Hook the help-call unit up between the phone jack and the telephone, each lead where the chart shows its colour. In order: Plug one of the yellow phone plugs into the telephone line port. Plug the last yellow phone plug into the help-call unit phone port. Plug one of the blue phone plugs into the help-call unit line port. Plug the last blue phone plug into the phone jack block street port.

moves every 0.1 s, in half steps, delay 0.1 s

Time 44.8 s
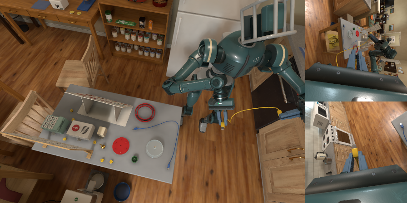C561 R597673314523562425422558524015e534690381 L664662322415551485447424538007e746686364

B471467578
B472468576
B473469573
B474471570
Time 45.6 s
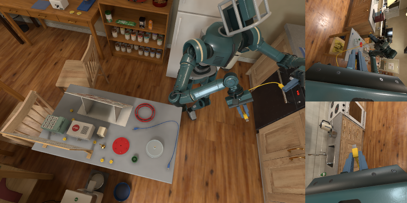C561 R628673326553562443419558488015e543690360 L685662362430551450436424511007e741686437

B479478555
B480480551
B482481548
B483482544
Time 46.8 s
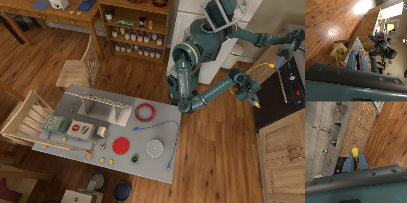C561 R647673345570562464428558461015e557690347 L688662398451551430436424489007e714686490

B498498505
B497499502
B491497504
B482494510
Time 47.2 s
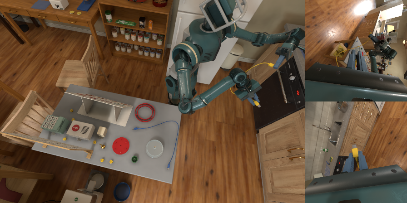C561 R647673346570562465429558460015e557690346 L688663399452551429436424488007e712686492

B472491515
B464487519
B457484524
B451482528
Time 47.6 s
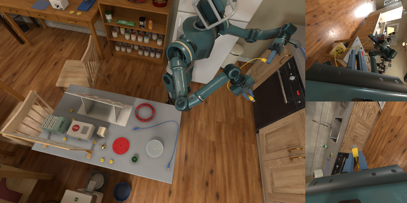C561 R641673355572562469431558457015e552690351 L679663411455551427437424485007e700686502

B445481530
B441479532
B439477533
B436476535
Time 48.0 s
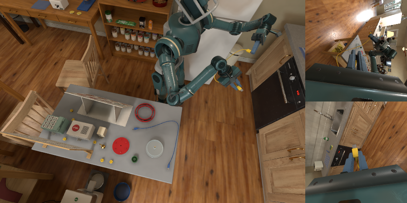C561 R628673372574562476435558450015e540690359 L660662431463551423439424479007e675686523

B436477535
B437477535
B439477534
B442479532
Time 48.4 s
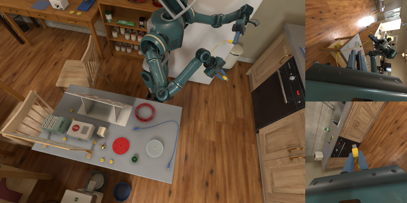C561 R611673390576562484441558443015e525690367 L637662452471551419441424473007e641686545

B447481529
B453483526
B459485523
B466488519
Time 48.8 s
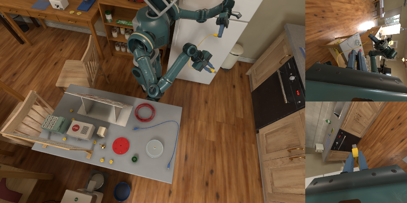C561 R596673402578562490446558439015e512690372 L616662466478551417444424468007e611686560

B474491514
B483494509
B492497504
B496496495
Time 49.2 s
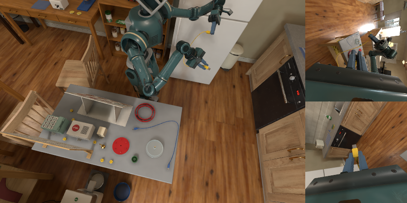C561 R589673407578562493449558437015e505690374 L606662472482551416445424465007e595686567

B496491478
B492484460
B489478448
B488476445
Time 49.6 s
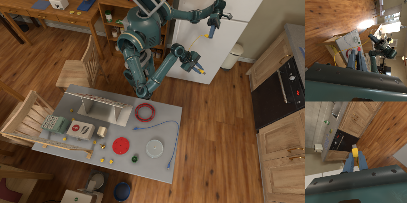C561 R577673396577563487443557441015e494690371 L600663459474551418443424470007e596686558

B489478450
B492484463
B496493483
R504500504500500502500 B499499496
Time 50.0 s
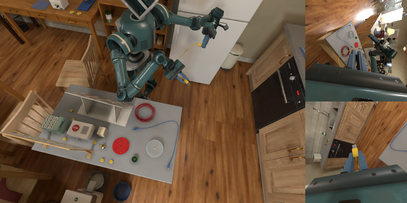C561 R554673378575562477436558449015e467690365 L585662437464552422439424478007e595686534

R505500505 B500501500
B500499498
B499498495
B498497493
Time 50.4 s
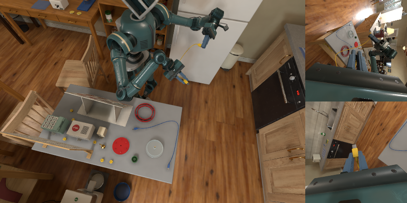C561 R554673378574563477435557449015e465690365 L586662438464551422439424478007e595686533

B498496492
B498496491
B498496489
B498495488
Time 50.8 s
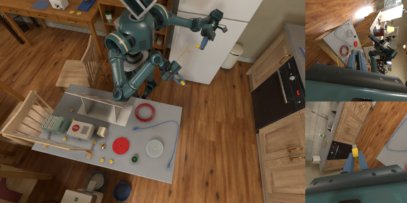C561 R549673375574563475434557451015e461690365 L582662434462551423438424480007e594686530

B498494487
B497494486
B497494485
B497493485
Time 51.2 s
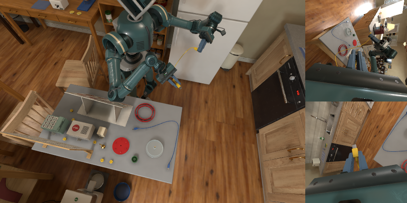C561 R542673371573563472432557454015e453690364 L577662428458551425438424482007e593686524

B497493484
B497493484
B497493483
B496493483
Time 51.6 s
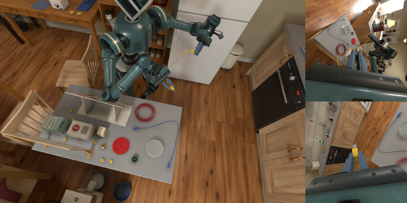C561 R533673366571563468430557457015e444690364 L571662421455551427437424486007e592686516

B496493482
B497492483
B497492482
B496493483
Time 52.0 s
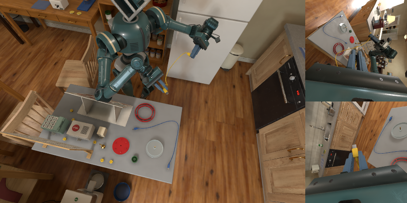C561 R523673362569563464428557461015e434690364 L564662415451551430436424489007e590686508

B496493483
B497493484
B497493484
B497494485
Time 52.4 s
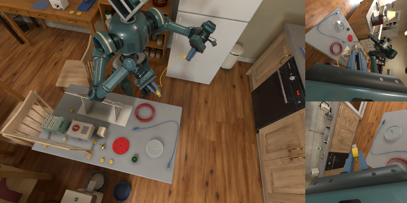C561 R513673358567563461426557465015e424690364 L557662409447551432436424492007e587686501

B497494486
B498495487
B498495488
B498495490
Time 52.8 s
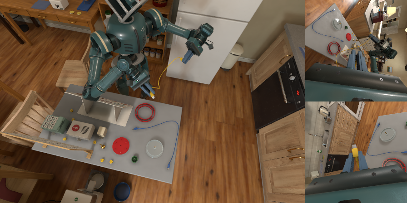C561 R505673355566563458425557468015e416690365 L551662404445551435435424495007e585686495

B498496491
B498497492
B499497493
B499497495
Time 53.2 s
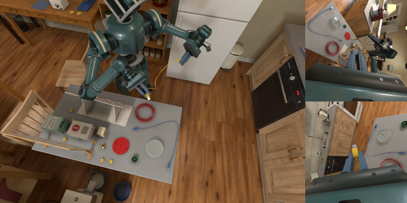C561 R500673354565563456424557470015e411690366 L547662401443551436435424497007e583686490

B499498496
hold
hold
hold
